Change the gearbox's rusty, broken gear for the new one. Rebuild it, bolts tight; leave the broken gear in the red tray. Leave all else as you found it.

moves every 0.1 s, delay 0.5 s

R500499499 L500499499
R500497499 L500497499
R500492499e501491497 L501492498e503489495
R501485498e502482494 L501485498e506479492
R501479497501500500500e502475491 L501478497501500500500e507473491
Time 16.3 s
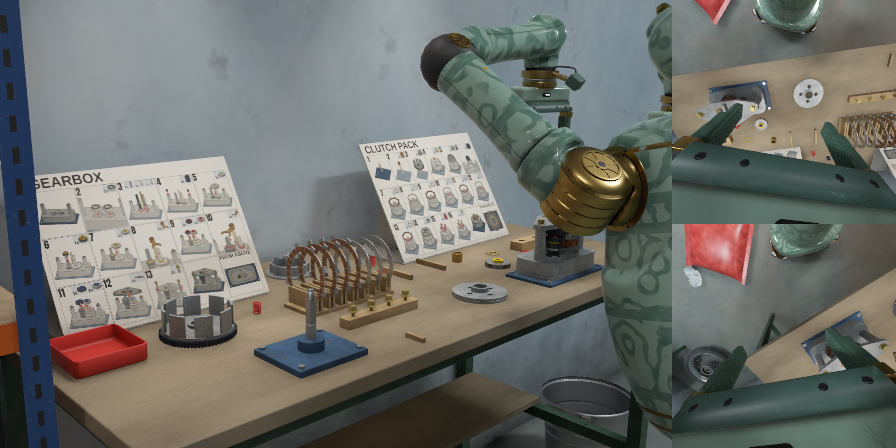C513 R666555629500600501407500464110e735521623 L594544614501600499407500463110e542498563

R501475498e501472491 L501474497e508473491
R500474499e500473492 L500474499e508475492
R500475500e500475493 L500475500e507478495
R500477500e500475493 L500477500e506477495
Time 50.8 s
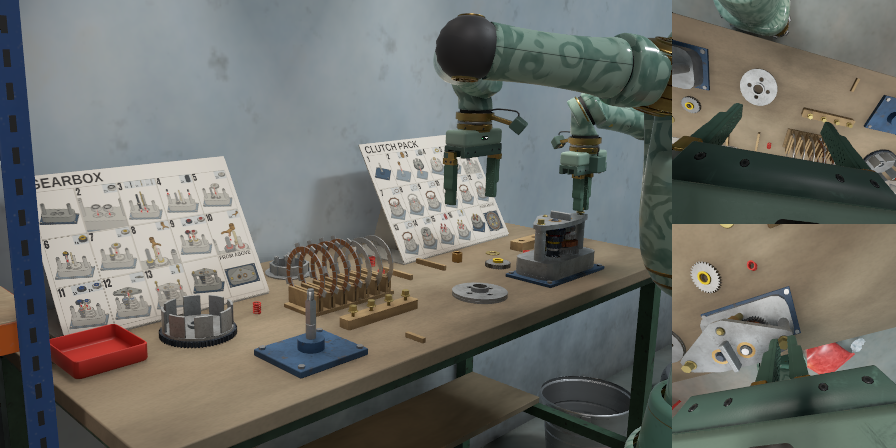C513 R631579663500600501562499578012e696536693 L560562594500600500427500432110e544493524

R500499500499445500500
R500499500499465501500
hold
hold
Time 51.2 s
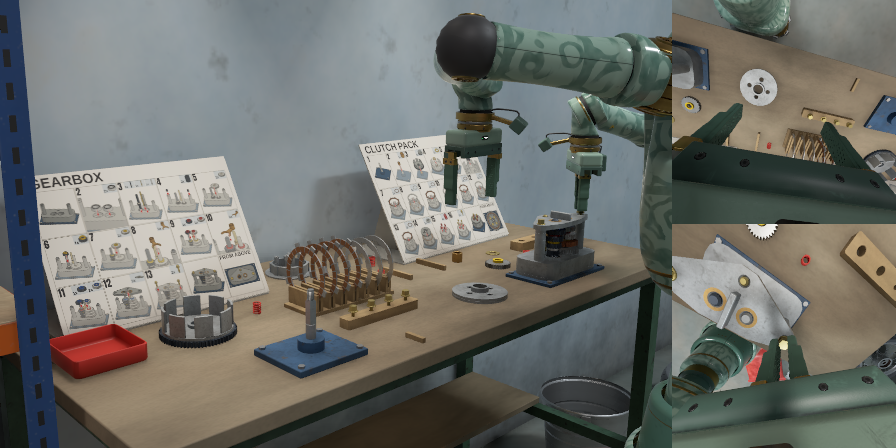C513 R631579663500600501469499595012e697543690 L559562594500600500427500432110e544493524

hold
R500499500501500500510
hold
R500500500500500500500
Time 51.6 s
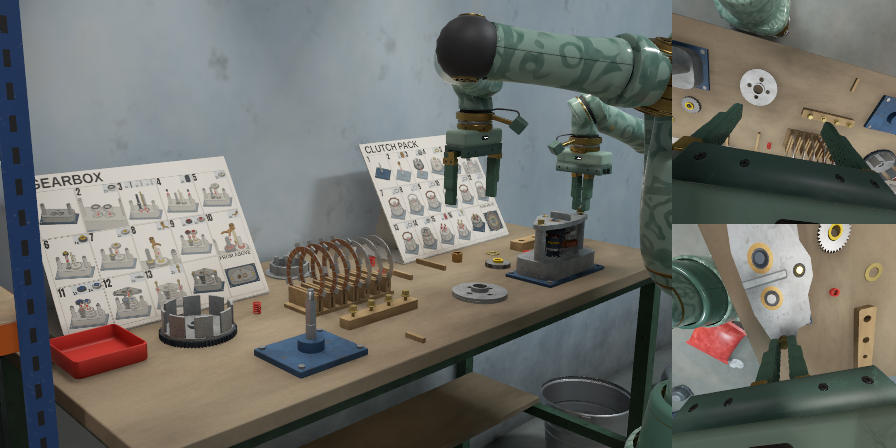C513 R631579662500600500433500575012e697546687 L560562594500600500427500432110e544493524

R501500499
R501500499500513500500e501500500
R501499500500536500500
R500500500500553500500
R500500500500559500500e500486508
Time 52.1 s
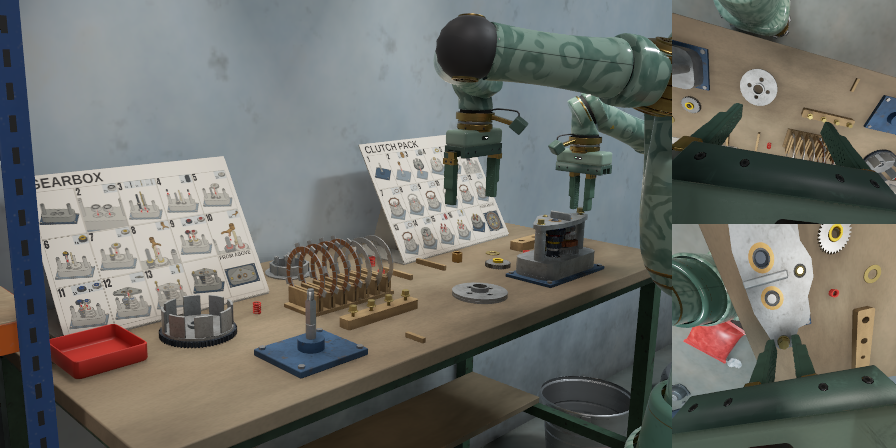C513 R631579663500600500433499575022e696546688 L559562594500600500427500432110e544493524

R500499500500559499500
R501499499500559499500
R501499500500559500500e500488506
R500500500500559500500
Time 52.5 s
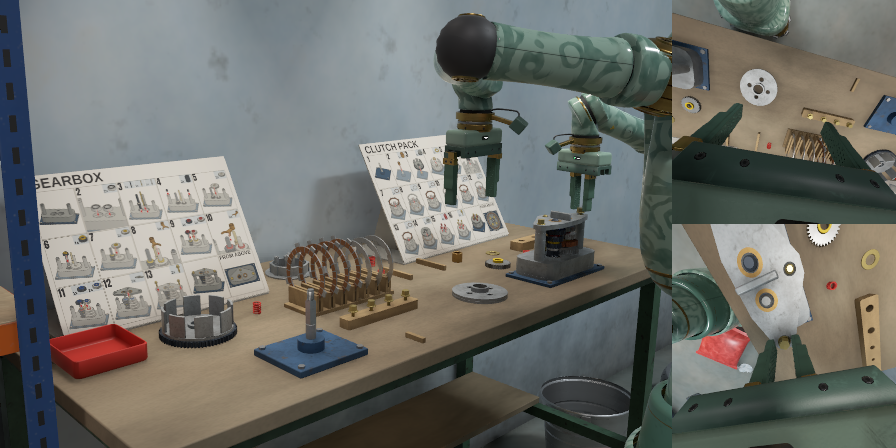C513 R631579663500600500462500593022e697543689 L560562594500600500427500432110e544493524

R500500499500559500500
R500499499500559500500
R501499499500559499500e499489504
R501499500500559499500
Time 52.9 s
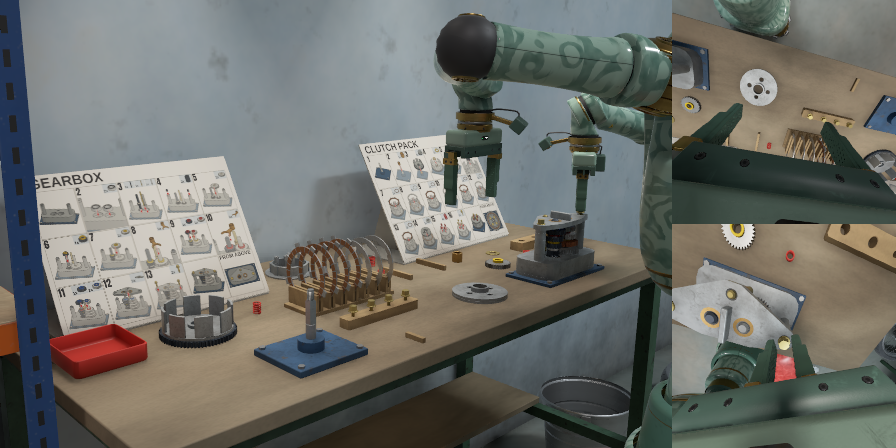C513 R631579663500600501547499588022e697537693 L560562594500600500427500432110e544493524

R500499500500559500500
R500500500500559500500
R501500500500559499500
R501499500500559499500e499491503
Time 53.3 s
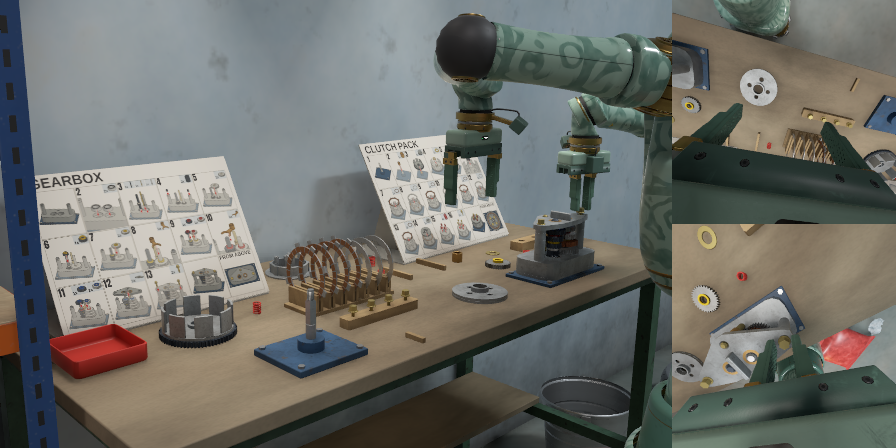C513 R631579663500600501598500521022e696531695 L560562594500600500427500432110e544493524

R500499499500559500500
R500499499500558500500
R500499500500559500500
R500500500500559499500
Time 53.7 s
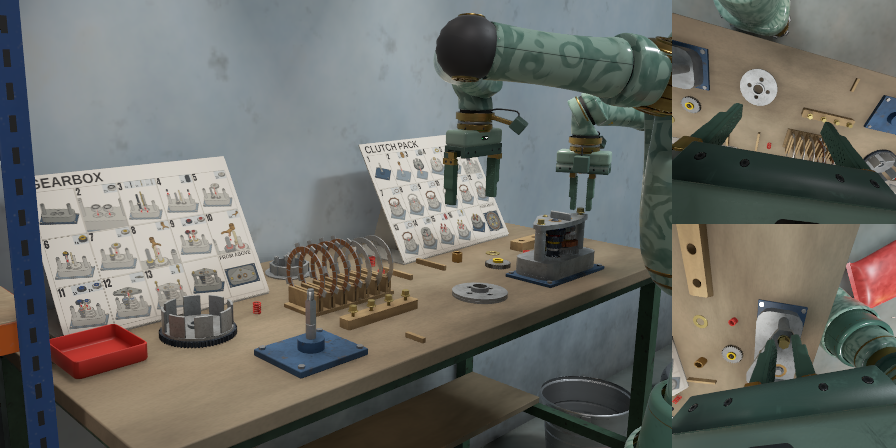C513 R632579663500600501571500430022e696526697 L560562594500600500427500432110e544493524

R500500499499559499500e498492501
R500499499500559500500
R501499500500559500500
R501499500500559500500
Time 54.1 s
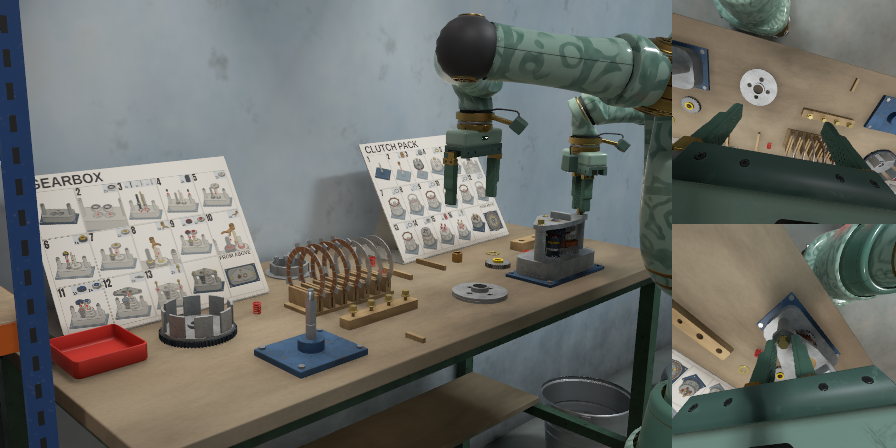C513 R631579663500600500504500400022e695521698 L560562594500600500427500432110e544493524

R500499500500546500478
R500500499500522500500
R500500499500506500500
hold
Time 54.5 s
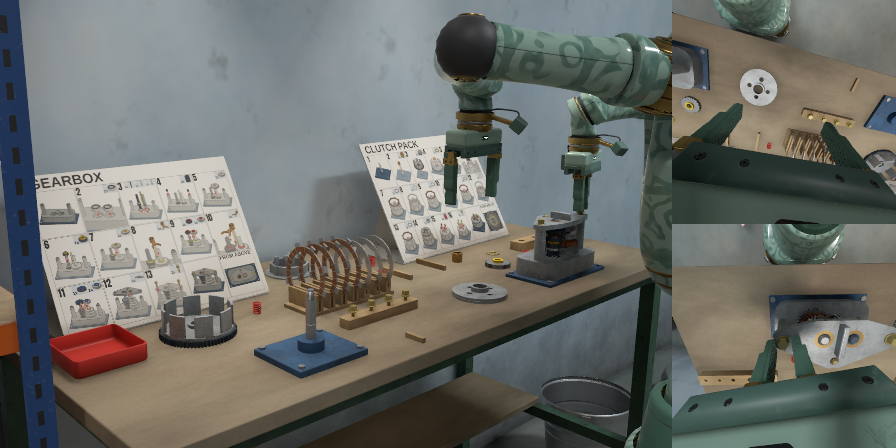C513 R631579663500600500426500433022e694517698 L560562594500600500427500432110e544493524

R500500499500487500500
R500500499500464500500
R500500499499448500500e502513498
R500500499499443500500
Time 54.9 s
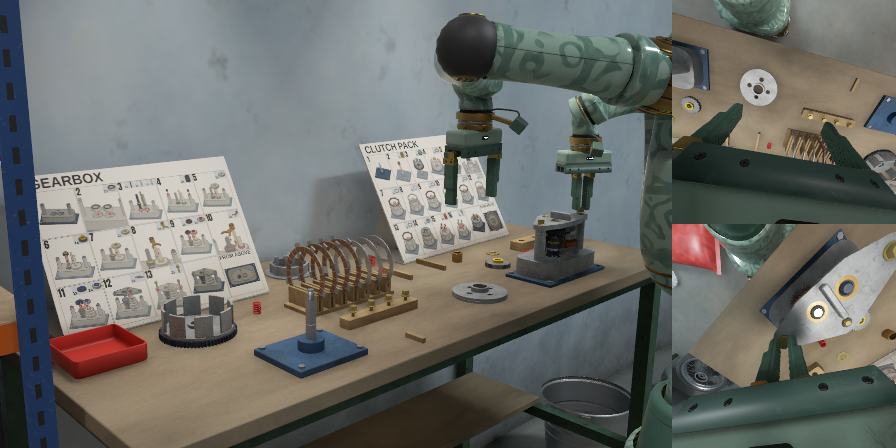C513 R632579663500600500402500480012e694514699 L560562594500600500427500432110e544493524

R500500499500443501500
R500500499500443501500
R500500499499442501500
R500500499499442500500e502513497
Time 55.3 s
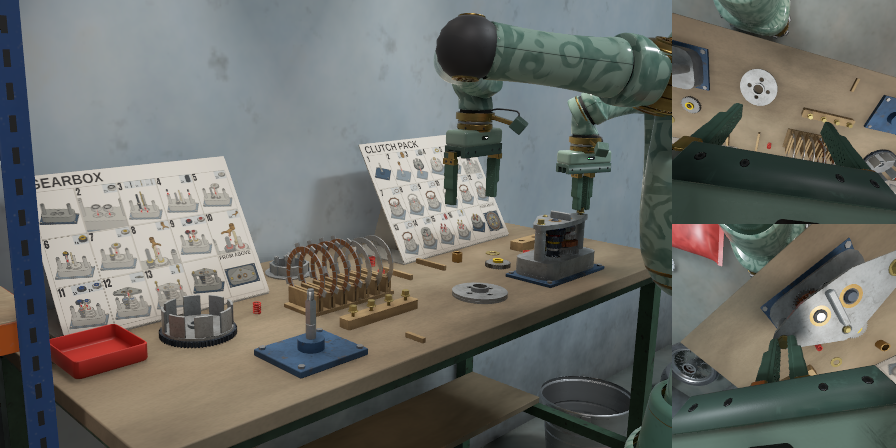C513 R632579663500600500419500441012e694517698 L560562594500600500427500432110e544493524

R500500499500443500500
R500500499500443501500
R500500499500443501500
R500500499500443501500e502513497
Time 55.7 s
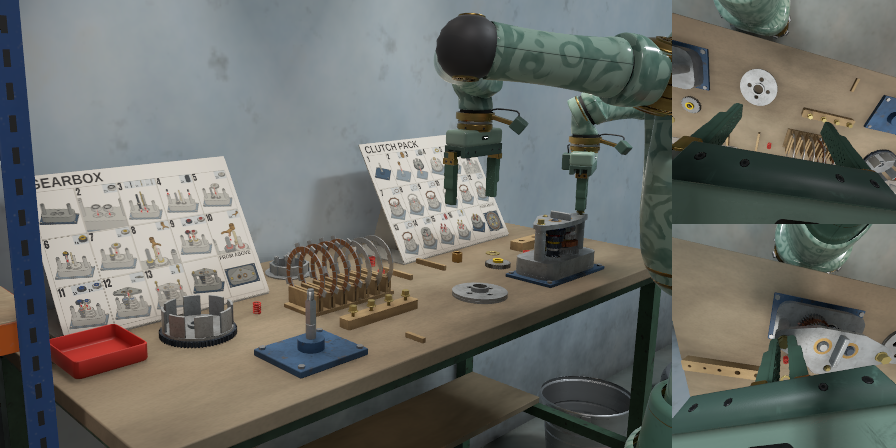C513 R632579663500600500480500402012e695521698 L560562594500600500427500432110e544493524

R500500499500443501500
R500500499499443501500
R500500500499443500500e502514495
R500500500500443500500
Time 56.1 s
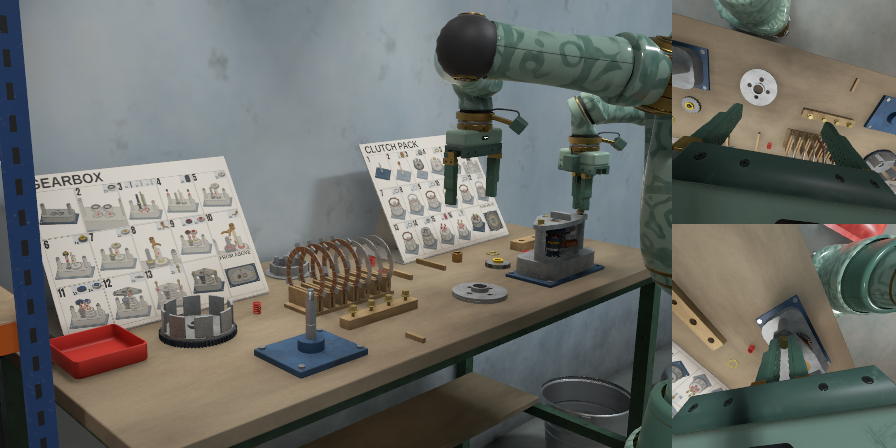C513 R632579663500600501568500427012e696525697 L560562594500600500427500432110e544493524

R500500500500443501500
R500500500500443501500
R500500500500443501500e501515494
R500500500500444501500
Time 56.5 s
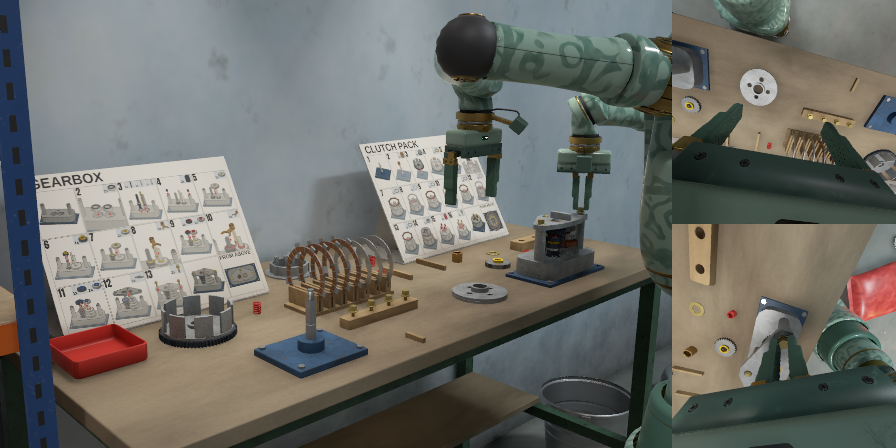C513 R632579663501600500600499502012e696531695 L560562594500600500427500432110e544493524

R500500500499444501500
R500500500499443501500e501515492
R500499500500443501500
R500498500500443501500
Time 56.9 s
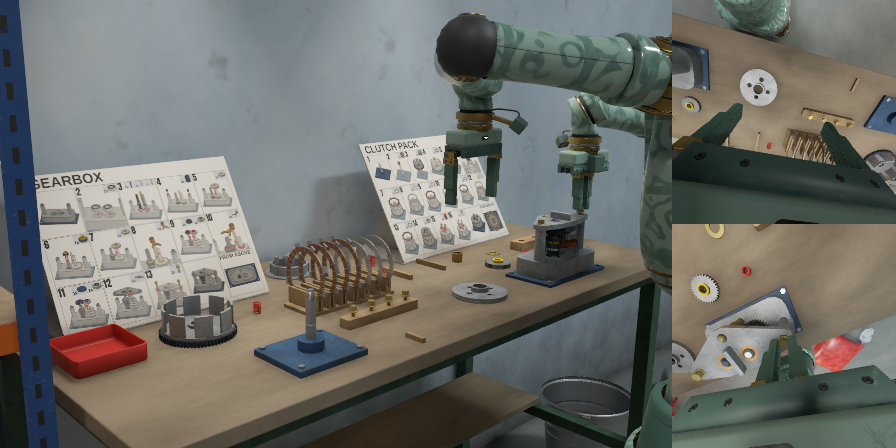C513 R632578663501600501565499576012e696536693 L560562594500600500427500432110e544493524

R500497500500443501500e499514491
R500496500500443501500
R500498499500456500500
R500500499500478499500
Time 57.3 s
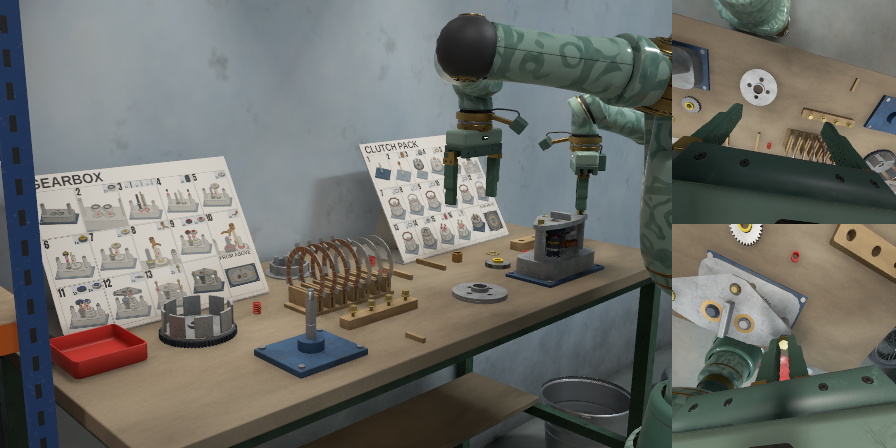C513 R631578663500600500497500600012e697541690 L560562594500600500427500432110e544493524

hold
R501499500
hold
R501500500
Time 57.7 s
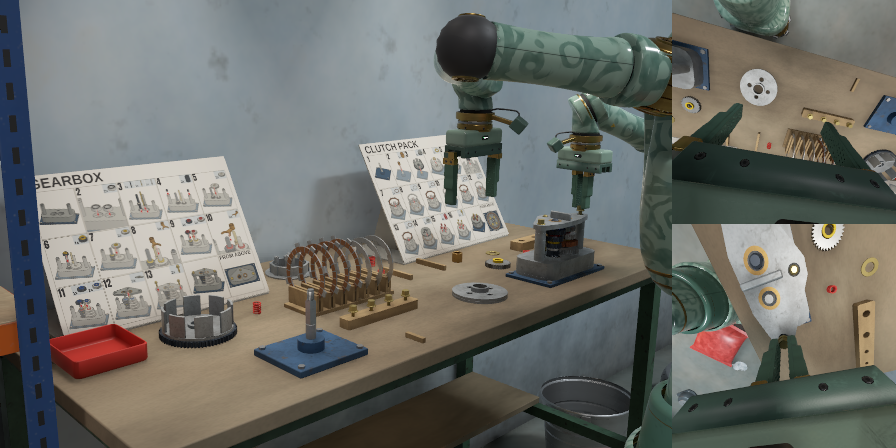C513 R631577663499600500425499566012e696546687 L560562594500600500427500432110e544493524

R500503500
R500503500500500500512
hold
hold
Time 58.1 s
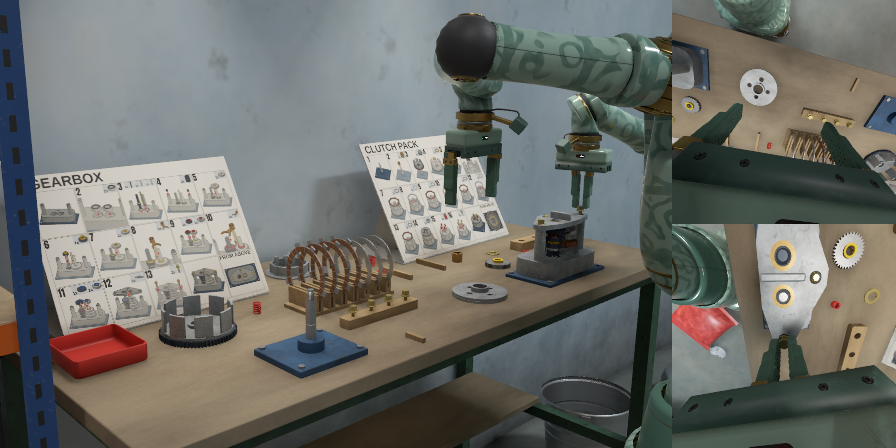C513 R631577662500600500418500558012e696546687 L560562594500600500427500432110e544493524

hold
R499495499500505500500
R497486497500515500500
R494484494500529500504e490481509
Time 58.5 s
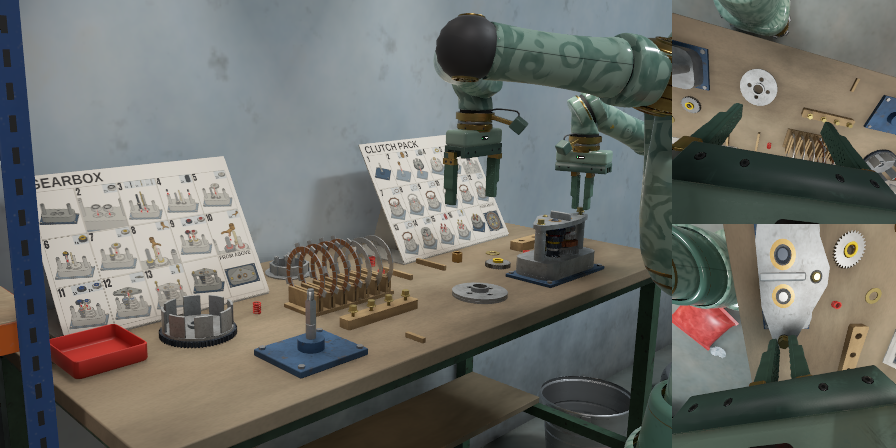C513 R631578663500600500418500558024e696547687 L560562594500600500427500432110e544493524

R491491491500544500500e488483507
R489498490500553500500e487485505
R489500490500556500500e486485505
R489499490500556500500e486485504
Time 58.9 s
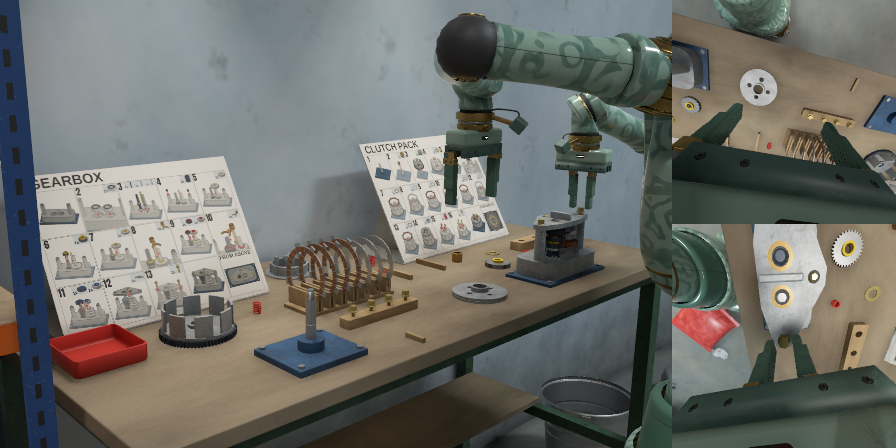C513 R630575662500600501428500569024e695544688 L560562594500600500427500432110e544493524

R489499489500556500500e486485503
R489499489500556500500e485485502
R489500489500557500500e485485501
R489500490500557500500e485485500
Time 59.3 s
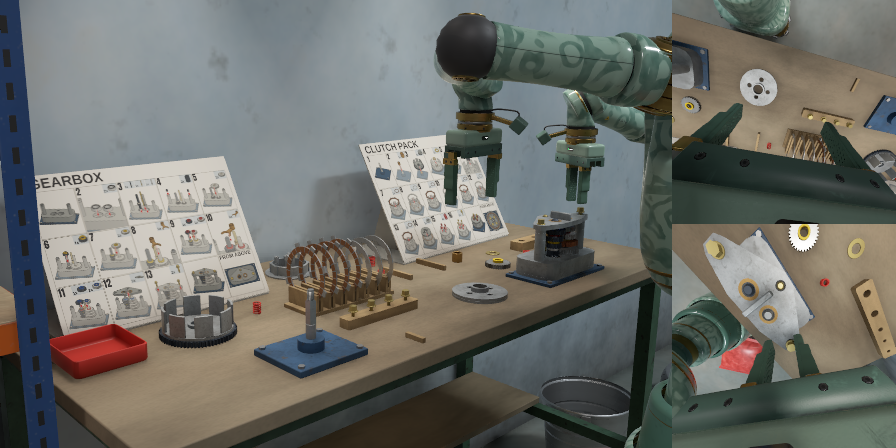C513 R627574658500600501486499599028e689537691 L560562594500600500427500432110e544493524

R489500490500556500500e485485499
R489500490500556500500e485486499
R489499489500556500500e485486498
R489499489499557500500
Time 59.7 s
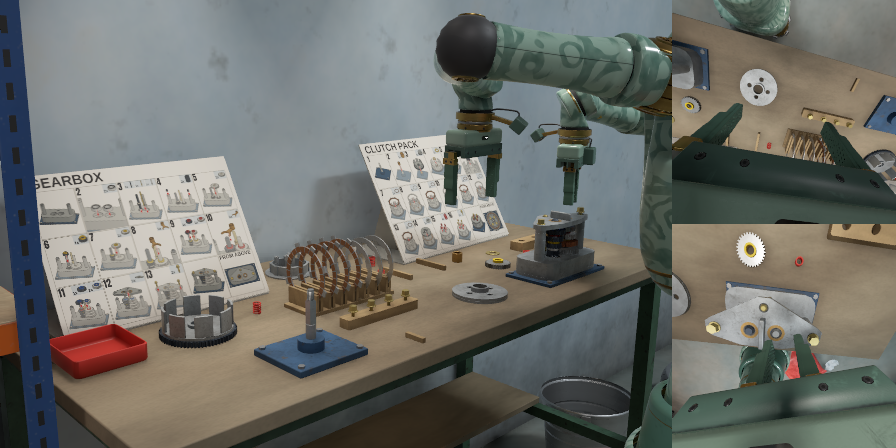C513 R622574654500600501564499576028e683530692 L560562594500600500427500432110e544493524

R489500489499557500500
R489500489500556499500
R489500490500556499500
R489499490500556500500e486487495
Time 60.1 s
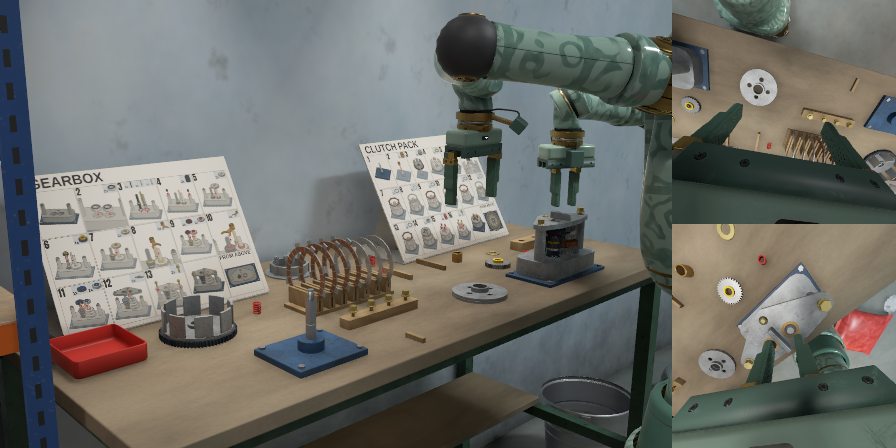C513 R616574649500600501600500493028e676524691 L559562594500600500427500432110e544493524

R489499490500556500500e486488494
R489500489500556499500e485487493
R489500489500557499500e485485492
R489500489500557500500e486485492
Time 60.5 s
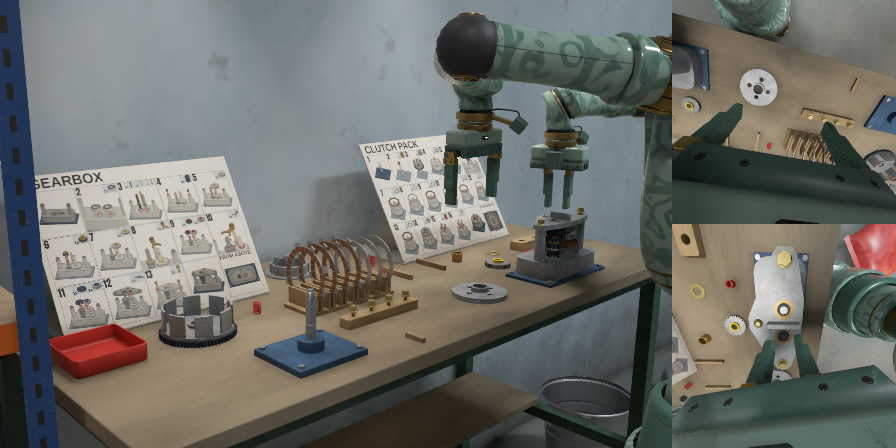C513 R612574645501600500562500421028e669517689 L559562594500600500427500432110e544493524

R489499489500556500500e487485492
R491502491500548500500
R493506494500535500500
R496510496500520500500
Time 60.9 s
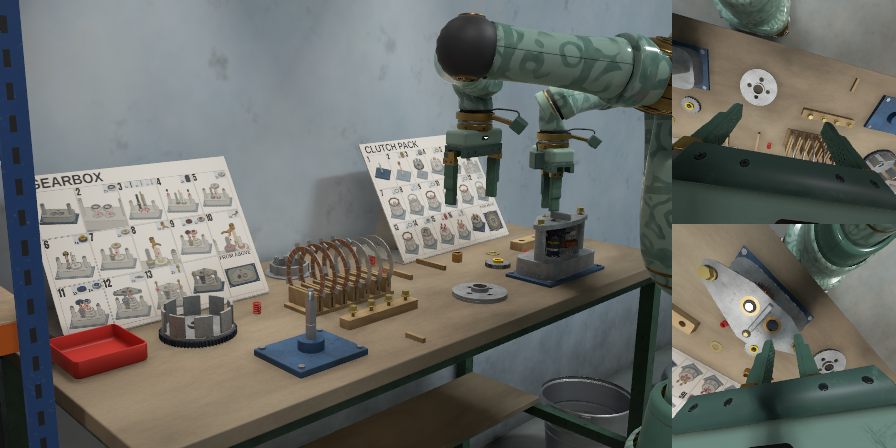C513 R607575640501600500483500401028e663511686 L559562594500600500427500432110e544493524

R499512498500508500500
R501511500
hold
R501501500499500500472
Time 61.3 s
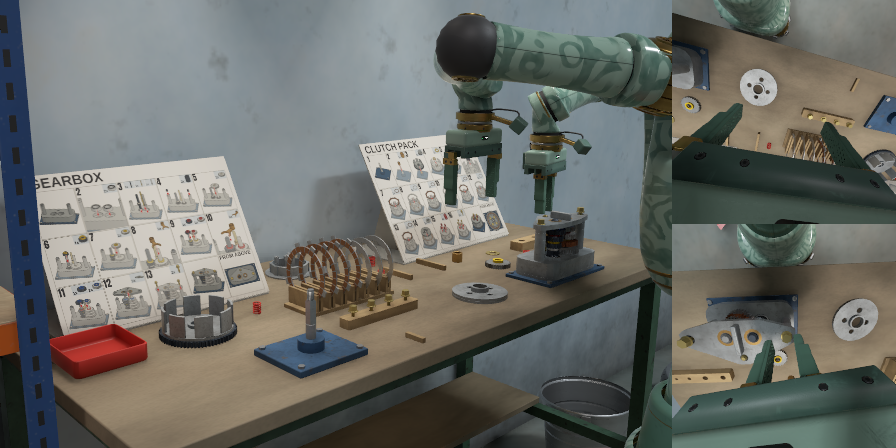C513 R603576637500600500431500427028e658506682 L559562594500600500427500432110e544493524

hold
R499499499500500501500
hold
hold
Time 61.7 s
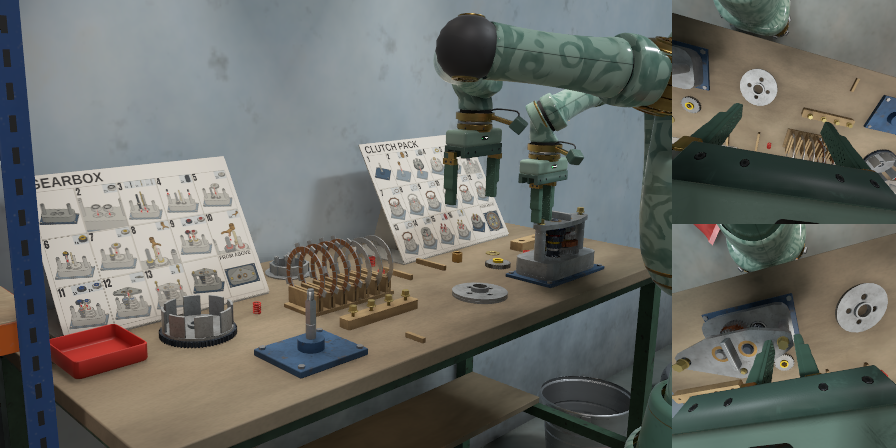C513 R603580637500600500426501433028e657509682 L560562594500600500427500432110e544493524

hold
R500499499500476500500
R500499499500451501500
R499499499499441501500
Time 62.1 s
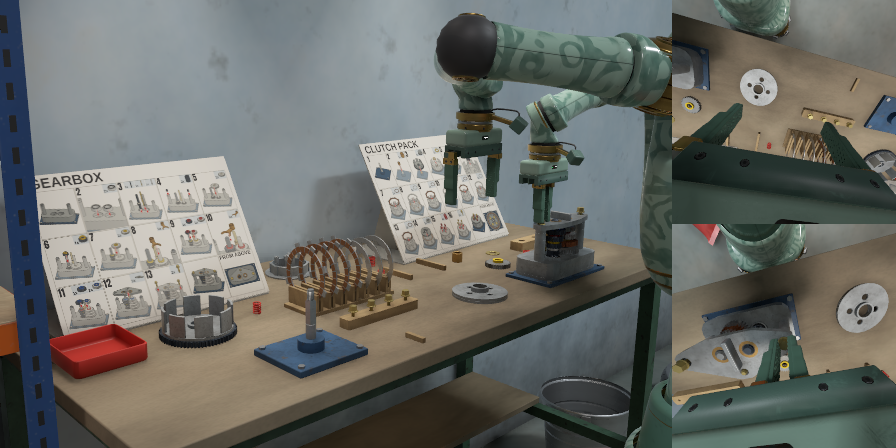C513 R603580637500600500426500433012e657509682 L560562594500600500427500432110e544493524

R499499499499441501500e504518500
R499499499499441501500
R499499499499441501500
R499499499499441502500
R499499499499440502500
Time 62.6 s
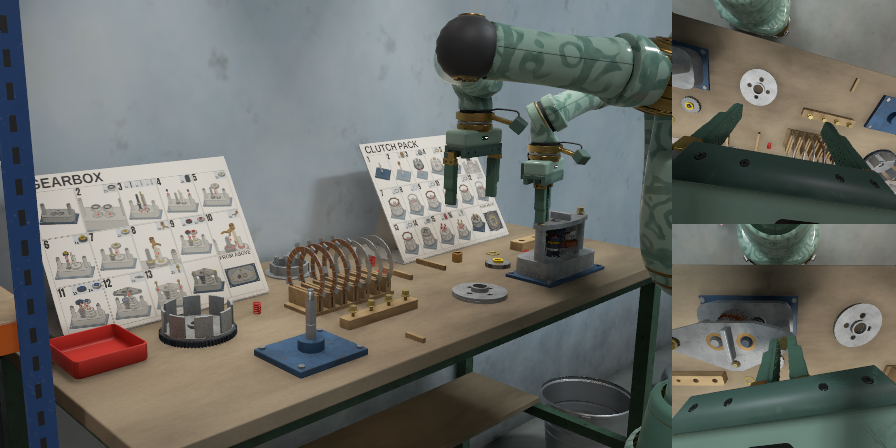C513 R603580637501600500473501404012e658512682 L560562594500600500427500432110e544493524

R499499499499440501500e503518498
R500499499500441501500
R500499499499441501500
R500499499499440501500
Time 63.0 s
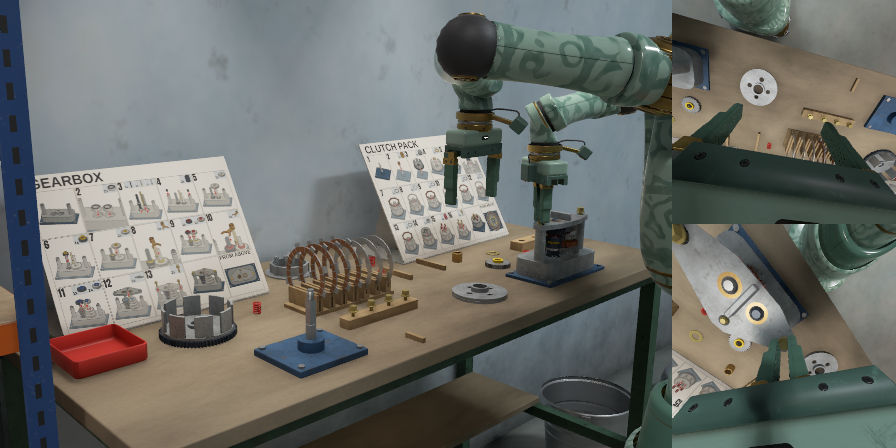C513 R603580637501600501555500416012e659519682 L560562594500600500427500432110e544493524

R500499499499440501500e504517495
R500499499500441501500
R500499499499442502500
R501499499499442501500
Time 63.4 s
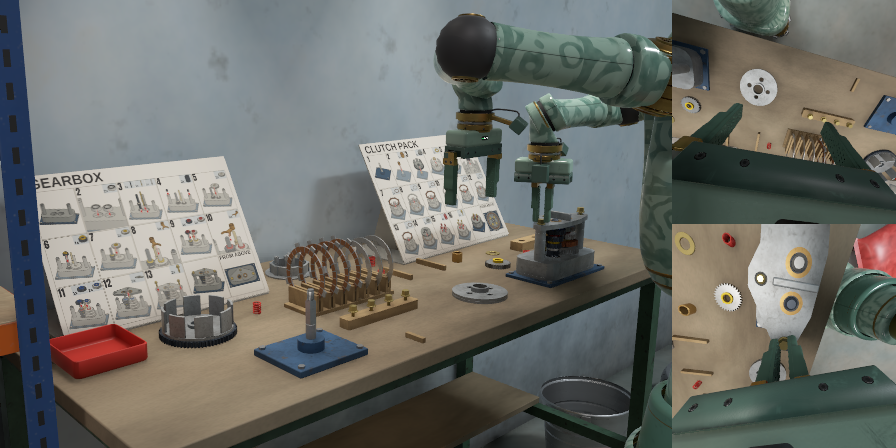C513 R603580637501600501597499477012e660525681 L559562594500600500427500432110e544493524

R501499500500441501500e503516495
R501499500500441501500
R501499500499441501500
R501499500499441501500e503515493
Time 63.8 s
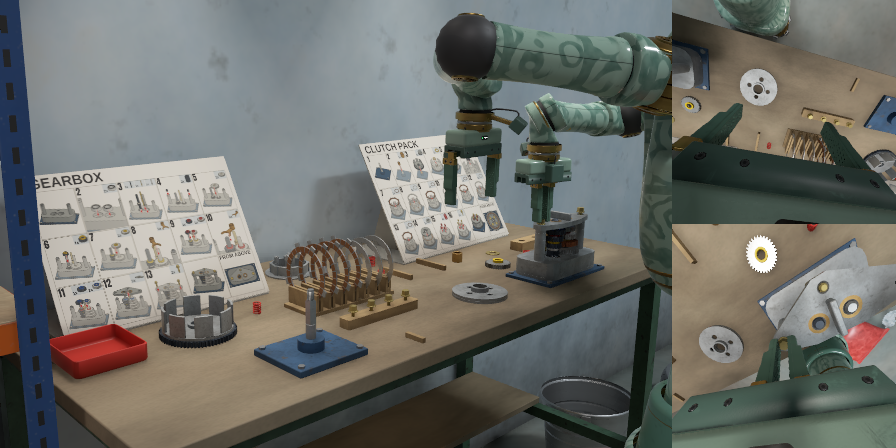C513 R603580637500600501573499568012e662531679 L559562594500600500427500432110e544493524

R501500501500442501500
R501500501500446501500
R501500501500466500500
R501500501500487500500
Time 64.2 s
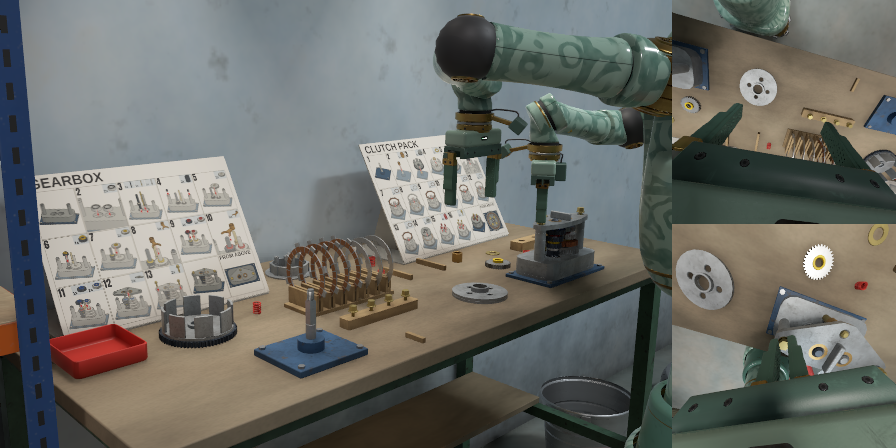C513 R603580637500600501495499600012e663537677 L559562594500600500427500432110e544493524

hold
hold
R501500502500501500510
hold
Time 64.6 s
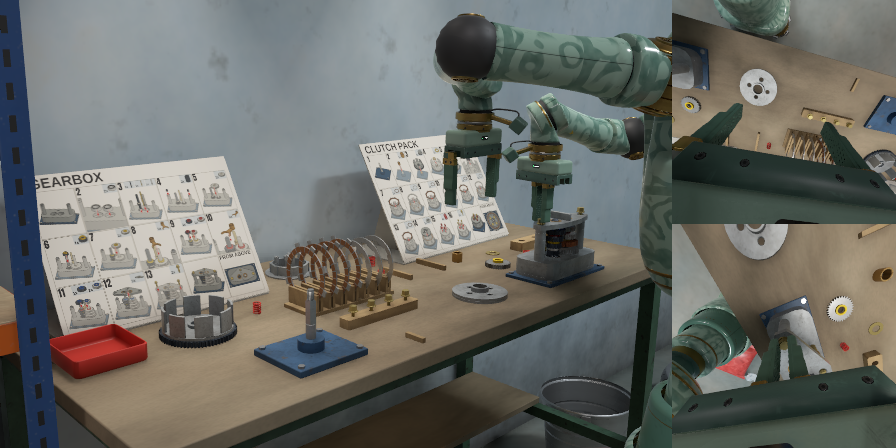C513 R603580637500600500432500573012e663542674 L559562594500600500427500432110e544493524

hold
hold
R500499499501504500500e499501498
R500499499501524500500e499496501
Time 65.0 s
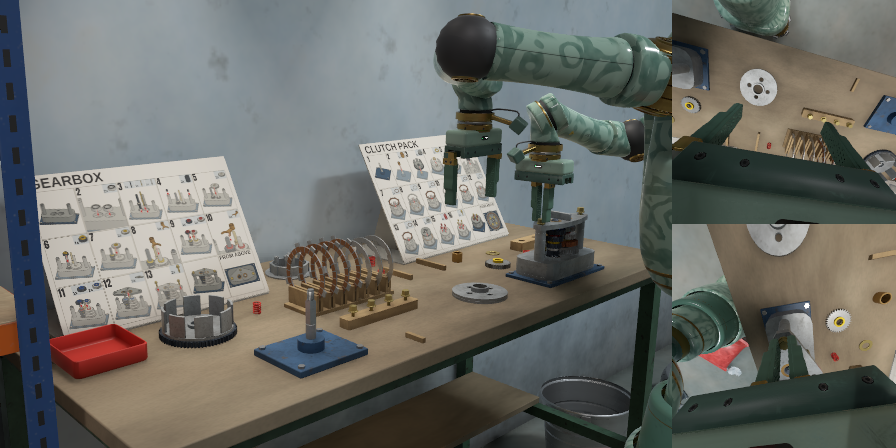C513 R603580637500600500428500570022e664542674 L559562594500600500427500432110e544493524

R501500499500546499500
R501500500500557499500
R500499500500559500500e498486508
R500499500500559500500
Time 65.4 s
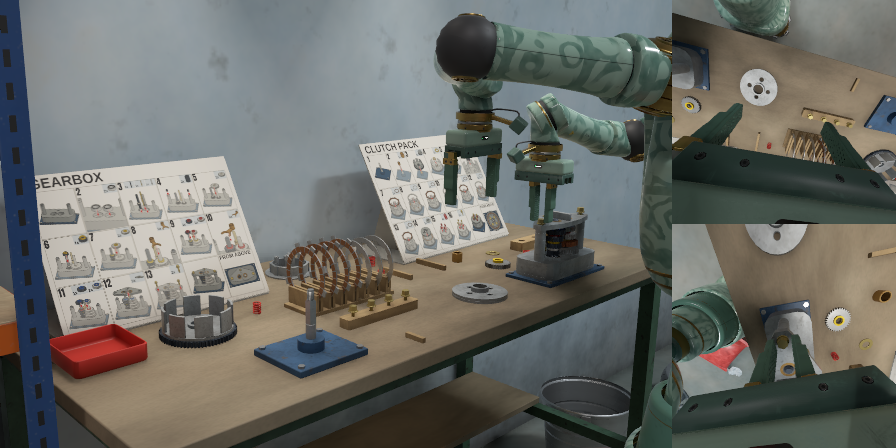C513 R603580637500600500430499572022e664542674 L560562594500600500427500432110e544493524

R501499500500559499500
R501499500500559499500e497486506
R500499499500559499500
R500499499500559500500
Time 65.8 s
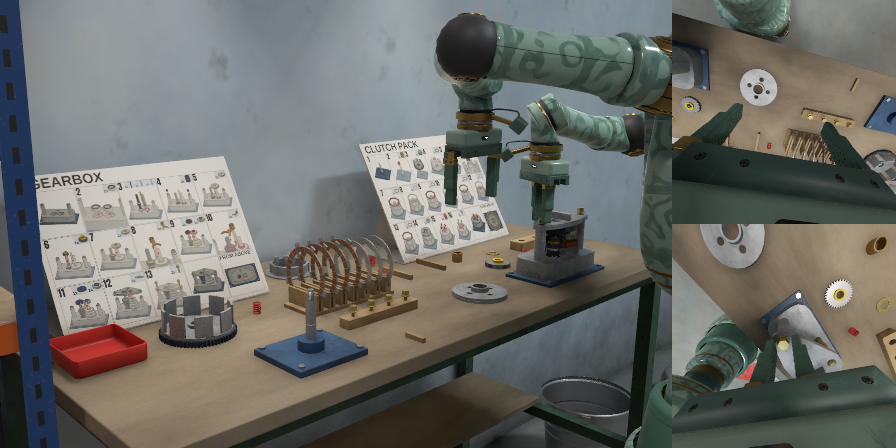C513 R603580637500600501499499600022e663537677 L559562594500600500427500432110e544493524

R500499500500559500500
R501500500500559499500e498488503
R501500500500559499500
R500499499500559499500
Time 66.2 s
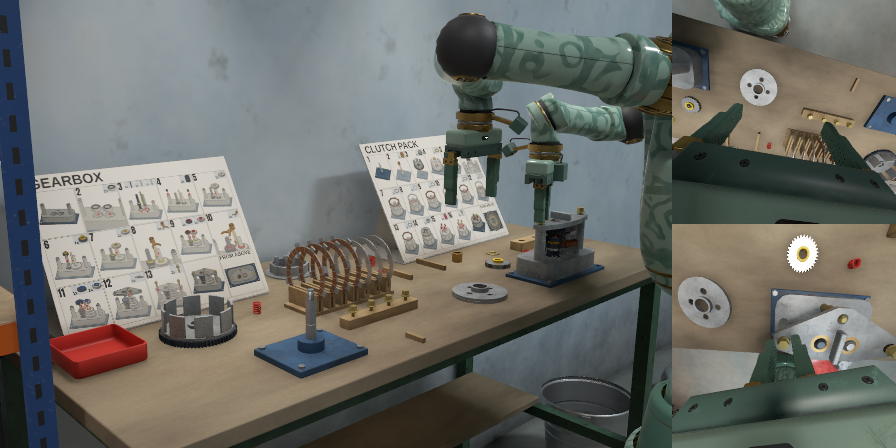C513 R603580637500600501568499573022e662531679 L560562594500600500427500432110e544493524

R500499499500558499500
R500499499500558499500e498487502
R501499500500559499500
R501499500500559499500
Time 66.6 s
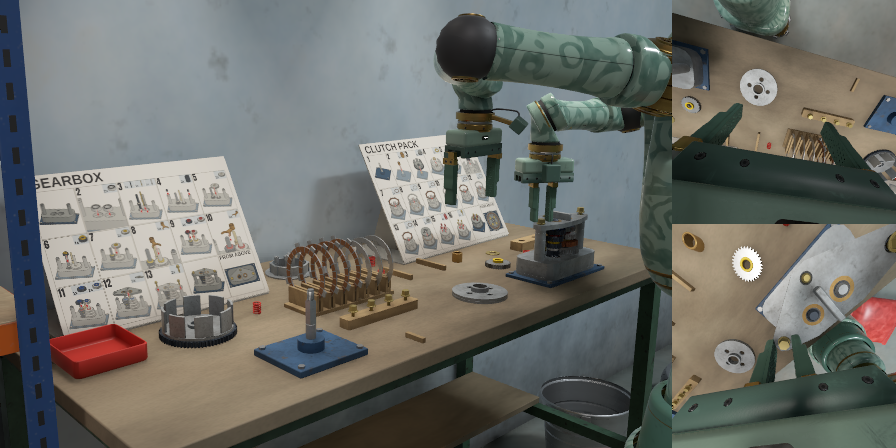C513 R603580637500600501599500484022e661525681 L560562594500600500427500432110e544493524

R501500499500559499500
R500500499500559500500
R500499499500559500500e498488500
R501499500500559499500
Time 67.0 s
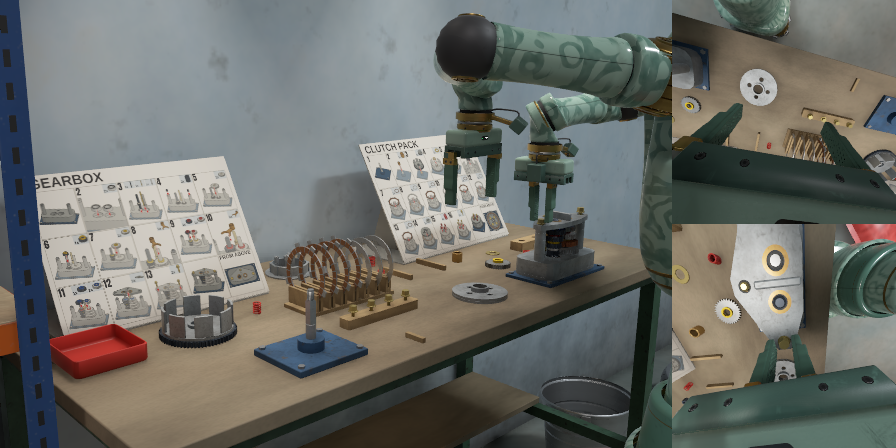C513 R603580637500600500551500414022e659518682 L560562594500600500427500432110e544493524

R501500500500559499500
R500500500500559499500
R500499499500555499478
R500499499500535500500
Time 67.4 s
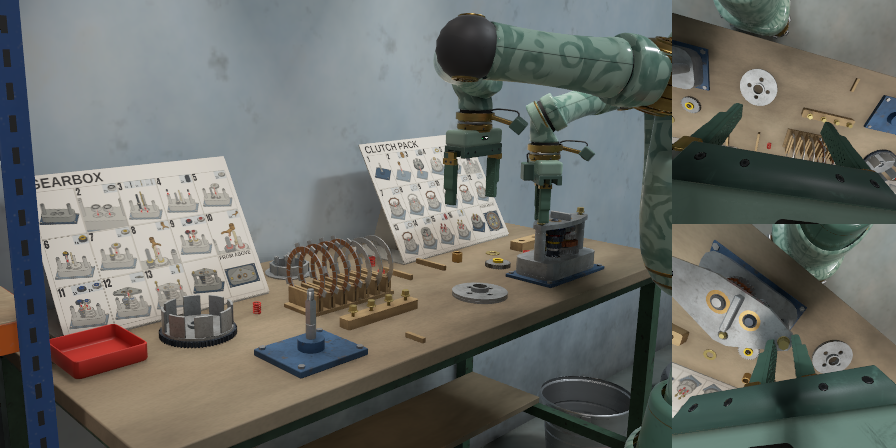C513 R603580637500600500478500403022e658512682 L559562594500600500427500432110e544493524

hold
hold
R500499500500496500500
R500499500500476500500
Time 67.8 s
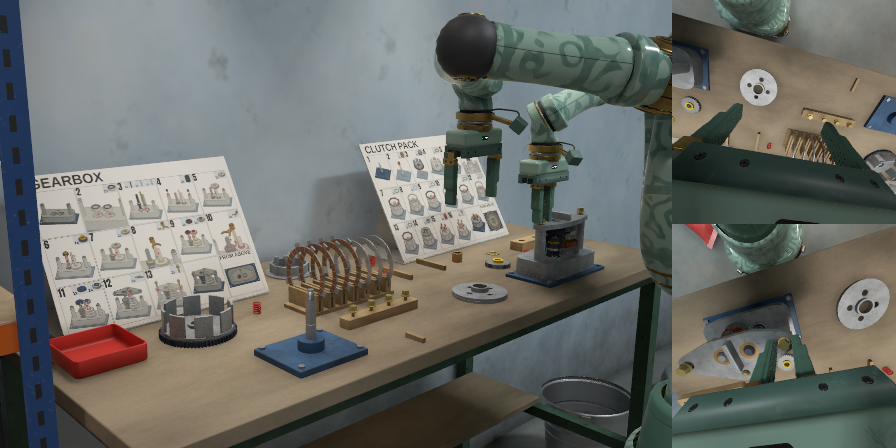C513 R603580637500600500407500463020e657505681 L559562594500600500427500432110e544493524

R500499500500454501500e504516503
R500499500499443501500
R500499500499440501500
R500499500500440501500
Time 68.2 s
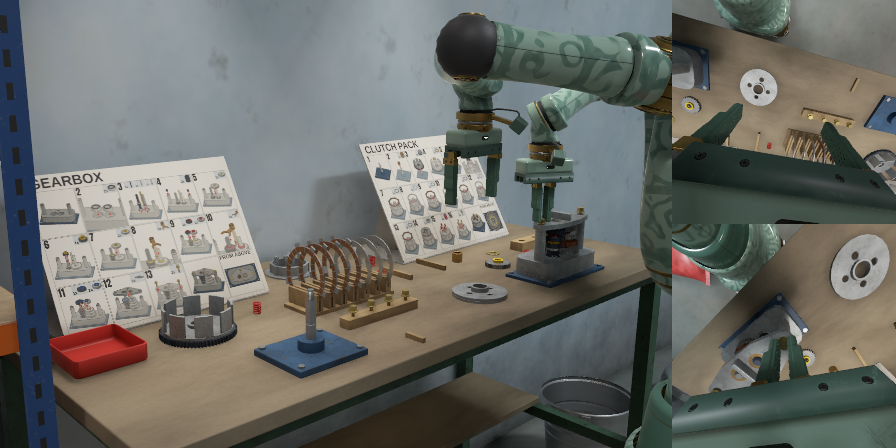C513 R603580637500600500404500473012e656504681 L560562594500600500427500432110e544493524

R499499499500441501500
R499499499500441501500
R499499499499441501500e504518499
R499499499499441501500
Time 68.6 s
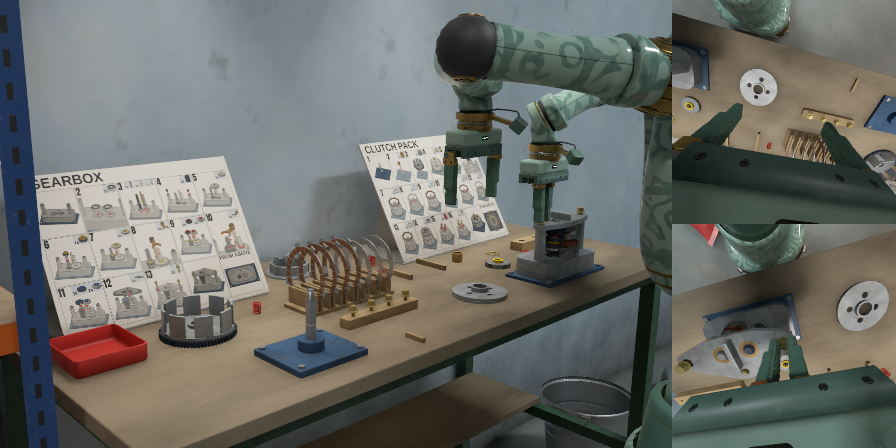C513 R603580637501600500441500420012e658511682 L559562594500600500427500432110e544493524

R499499499499441501500
R499499499499441502500
R499499499499441502500
R500499499500441501500e503517497
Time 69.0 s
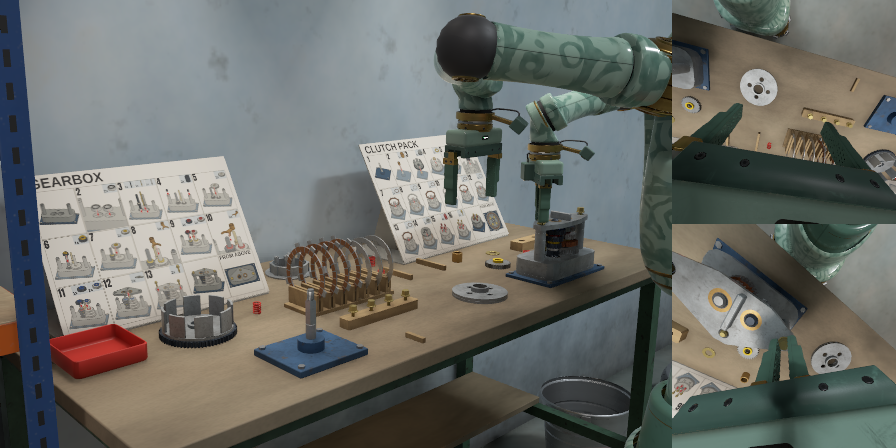C513 R603580637501600501524500403012e659517682 L560562594500600500427500432110e544493524

R500499499500441501500
R500499499499441501500
R500499499499441501500
R500499499500441501500e503516495
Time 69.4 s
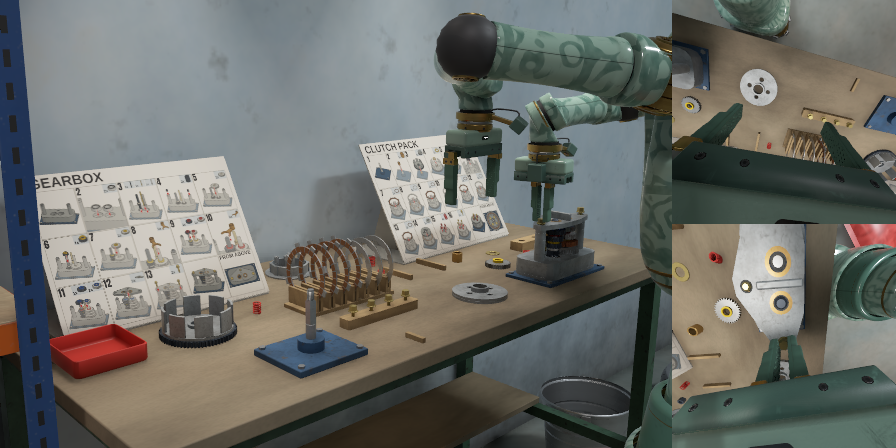C513 R603580637501600500594500466012e660523681 L560562594500600500427500432110e544493524

R500499499500441501500
R500499499499441501500
R500499499499441501500
R500499499499441501500e504517493
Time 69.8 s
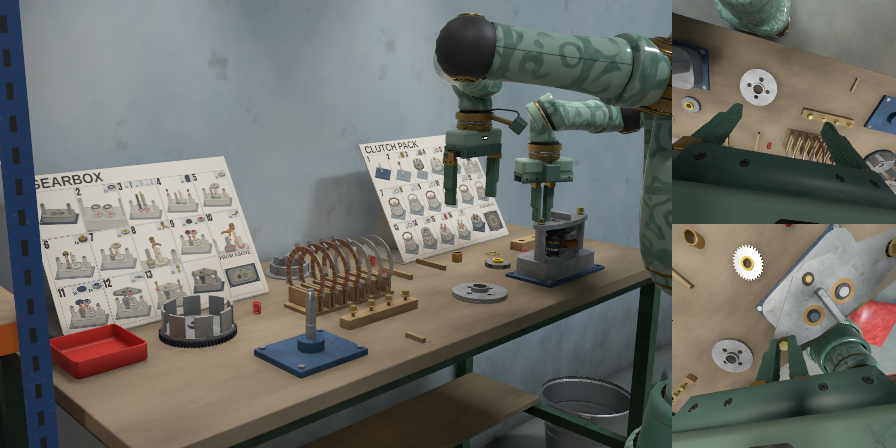C513 R603580637501600501592499540012e661529680 L559562594500600500427500432110e544493524

R500499500499441501500
R500499500499441501500
R500499500499445501500
R500499500500465501500e502511494
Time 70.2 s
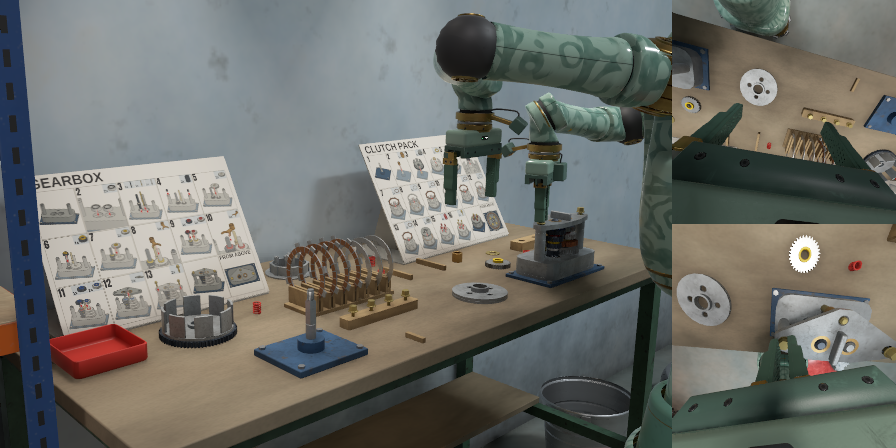C513 R603580637501600501517499598012e662535677 L559562594500600500427500432110e544493524

R500499500500487501500
hold
hold
R500500500500500500510
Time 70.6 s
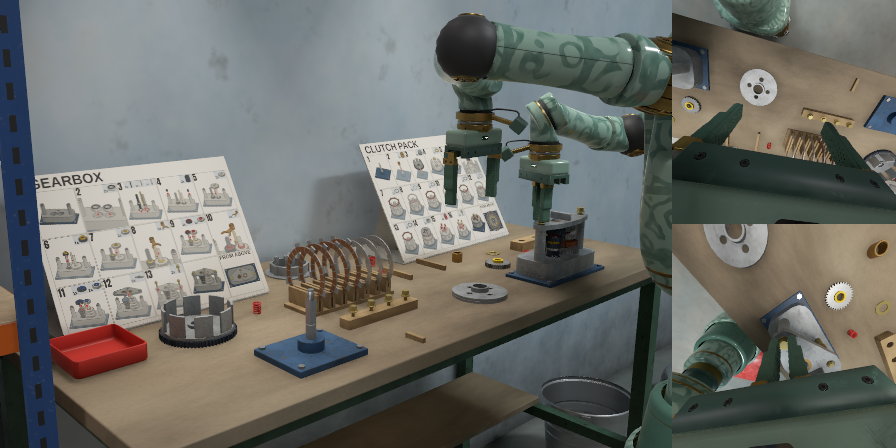C513 R603579637500600500445500583012e663541674 L560562594500600500427500432110e544493524

hold
hold
R501499500
R501499500500504500500
